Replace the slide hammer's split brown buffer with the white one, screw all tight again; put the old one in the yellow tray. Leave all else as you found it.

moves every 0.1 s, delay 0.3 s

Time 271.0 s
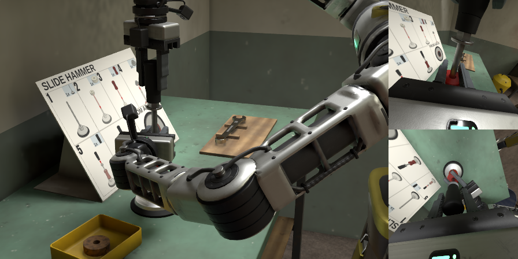C520 R477568505500600500577500436057e538501542 L478593512516503599599500484041e512577401

R500489499 L499494494500500500520
R500479500 L497495484
R501470502500499500500 L495493473
R506467507500494500500 L494490460
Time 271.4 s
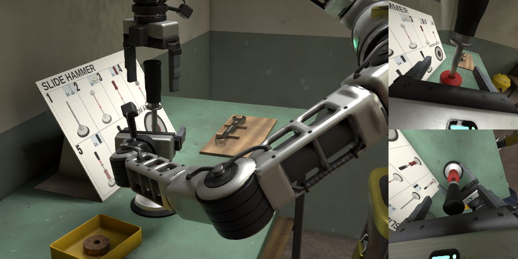C520 R477565505500600500576500435110e538500542 L479592510516504599599500484110e512576399

R511468514500488500500 L493486452
R519476525500480500500 L493484453
R526485535500472500500 L493485460e509484476
R531492543500466500500 L495488471
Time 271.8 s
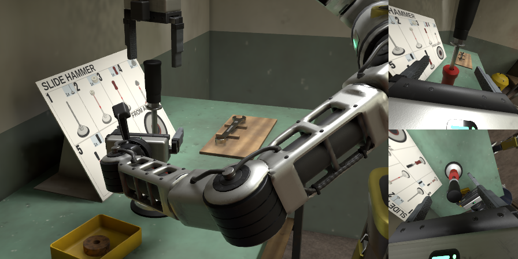C520 R479553507500600500580500440110e541497542 L476588497516504599599500484110e514573391

R533497546500464499500 L497493482
R531499543501467499500 L499497492
R527499536501471500500
R520500526500479500500
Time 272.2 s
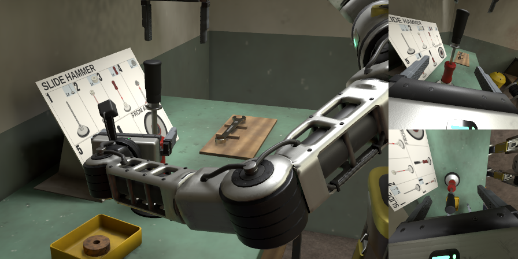C520 R493547526500600499599500488110e554492564 L474582480516504599599500484110e518567379

R512500516500487499500e513502513
R505500507501493499500
R501500502
hold
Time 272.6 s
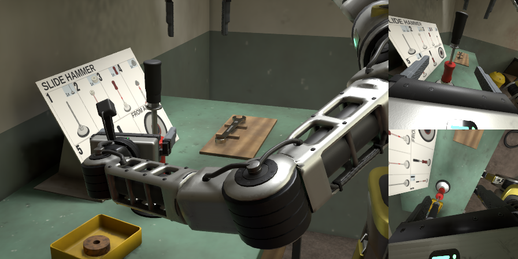C520 R502547538500600499598501521110e563494576 L474582480516504599599500484110e518567379

hold
hold
hold
R501500499
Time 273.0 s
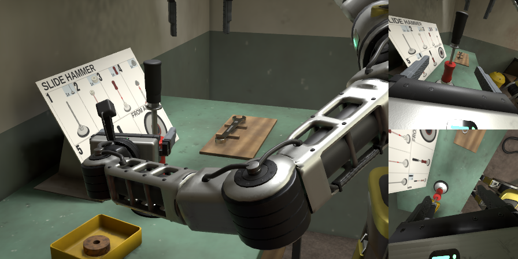C520 R502546538500600500597500523110e564494576 L474582480516504599599500484110e518567379

R501499499
hold
R500500500
hold
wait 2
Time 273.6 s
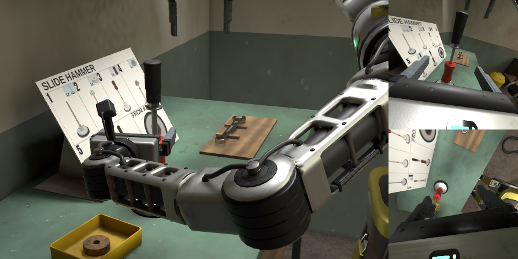C520 R503546538500600500597500523110e564494576 L474582480516503599599500484110e518567379

hold
hold
hold
hold
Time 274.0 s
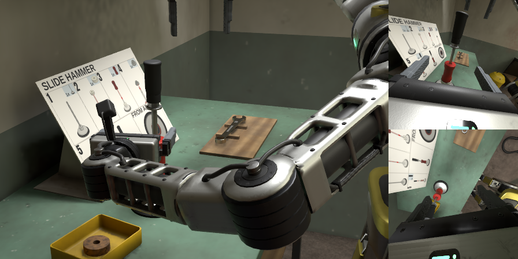C520 R503546538500600500597500523110e564494576 L474582480516503599599500484110e518567379

hold
hold
hold
hold
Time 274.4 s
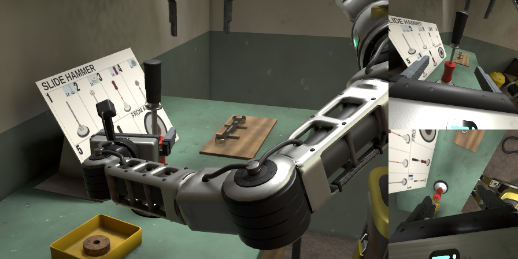C520 R503546538500600500597500523110e564494576 L474582480516503599599500484110e518567379

done
